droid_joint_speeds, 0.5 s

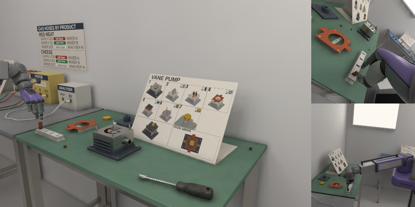R joints -39 81 125 -33 -99 119, 551 267 902, 1 -1 -100, 17 -99 1, 5, tips 15 30 122, 16 65 123, 6 36 87, -8 31 78, -18 32 70. Torso joints 699. Base. Camera 193 -888 1235, 67 70 -25, 72 -69 -1

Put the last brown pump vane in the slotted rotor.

[0.01, -0.05, 0.004, 0.02, 0.04, 0.02, 0.94, 0.000, 0.000, 0.000, 0.000, 0.000, 0.000, 0.000, 0.000, 0.000, 0.000, 0.000, 0.000, 0.000, 0.000, 0.000, 0.000, 0.000, 0.000, 0.000]
